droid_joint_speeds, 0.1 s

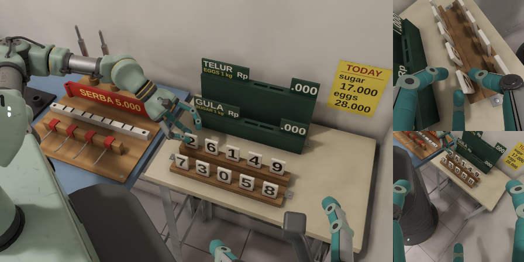R joints 24 131 -4 136 -22 49 -140, 298 -208 414, 32 68 -66, 79 -58 -21, 142, tips 0 -82 147, 71 41 147, -71 41 147. L joints 45 80 -62 117 -91 42 -134, 448 288 95, 41 -61 -68, -83 -56 0, 35, tips 0 26 146, 22 -13 147, -22 -12 147. Torso joints 368. Base. Camera 131 -311 836, 33 59 -74, 84 -54 -5

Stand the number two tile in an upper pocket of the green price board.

[0.00, 0.00, 0.00, 0.00, 0.00, 0.00, 0.00, 0.00, 0.000, 0.000, 0.000, 0.000, 0.000, 0.000, 0.000, 0.000, 0.000, -0.04, -0.02, -0.02, 0.00, -0.03, -0.06, 0.02, 0.81, 0.000, -0.021, 0.000, -0.003, 0.014, 0.000, 0.013, 0.007, 0.000, 0.000, 0.000, 0.000, 0.00]
